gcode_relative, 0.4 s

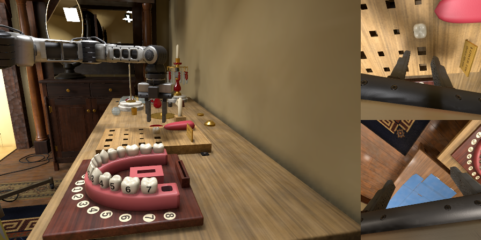R 395 -81 287, 0 0 -100, 0 100 0, 110. L 361 522 99, 0 0 -100, 94 35 0, 42. Base. Camera 779 -109 298, -44 86 -26, 89 46 1

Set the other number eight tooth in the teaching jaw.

T2 G91 G1 X-19.7 Y28.0 Z-12.5 A0.4 B0.2 C14.4 S41.7
